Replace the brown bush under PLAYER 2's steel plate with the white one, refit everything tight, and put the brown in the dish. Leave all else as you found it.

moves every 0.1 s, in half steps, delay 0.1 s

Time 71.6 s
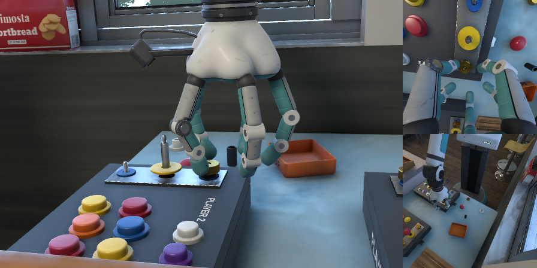C517 R509544372500600500585500552062t500455648i534489646m522530647r478529646l463488646e437408375

R516500527t500511498
R487500533
R468496529t500499500
R461496517t500497501
R456498501t500495501
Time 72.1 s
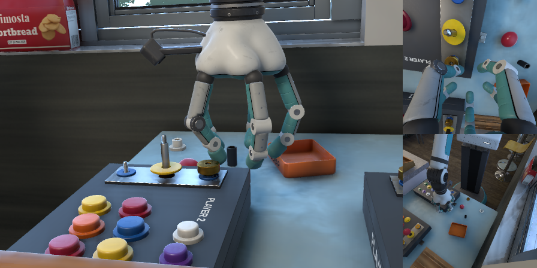C517 R510544379501600500585500553054t500469645i535489646m522530647r478530646l465489646e438409378

R457500487t500492502
R478502472t500490503
R507500463t500492502
R528500468t500498501
R536498479
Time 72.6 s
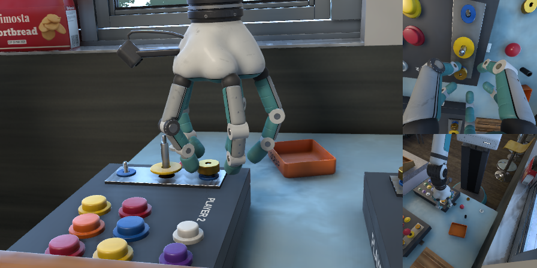C517 R505544374500600500585500552061t500458648i535489646m522530647r478530646l465489646e436406377

R544498495t500505499
R541498509t500508498
R518498527t500510497
R489498533t500508498
R468496529t500503499
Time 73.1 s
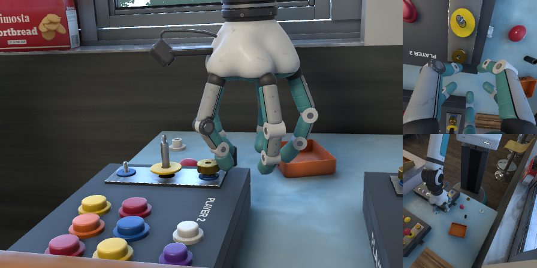C517 R513545376500600500585500553056t500465646i535489646m522530647r478530646l465489646e439411376

R457496519t500499501
R454498504t500496502
R457500487t500493503
R480500472t500491503
R507500463t500491502
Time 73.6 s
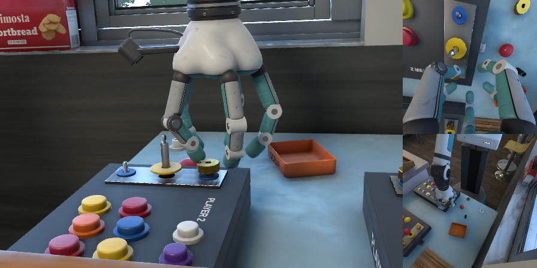C517 R503544378501600500585500552055t500468646i535489646m522530647r478530646l465489646e435405378

R528500468t500493501
R538502477
R544500495t500503500
R541498509t500507499
R518496525t500509499
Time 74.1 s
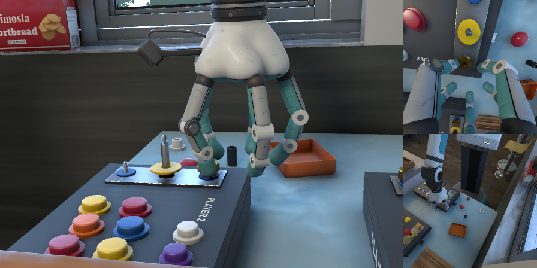C517 R511544373500600500585500552063t500454648i535489646m522530647r478530646l465489646e438410375

R489498533t500508498
R466498531t500505499
R457496519
R454498502t500497501
R455500490t500493502
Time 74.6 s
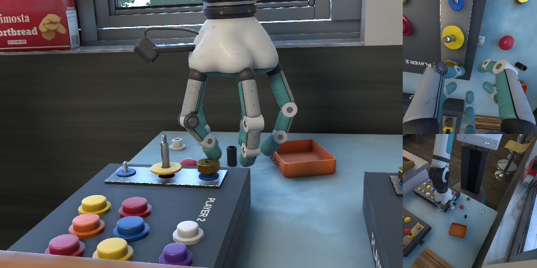C517 R508544380501600500585499553053t500471645i535489646m522530647r478530646l465489646e437408379

R469502486t500491503
Rt500492502
Rt500498500
hold
Rt500501500
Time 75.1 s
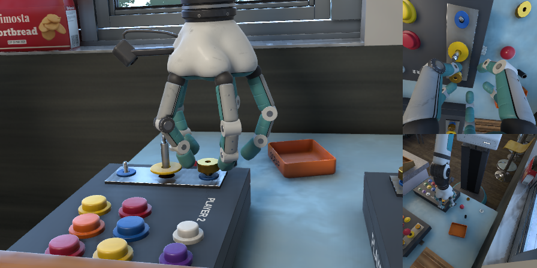C517 R503544378500600500585500552058t500462647i535489646m522530647r478530646l465489646e435405378

Rt500501500
hold
R498500498
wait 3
R509498483
R520498470
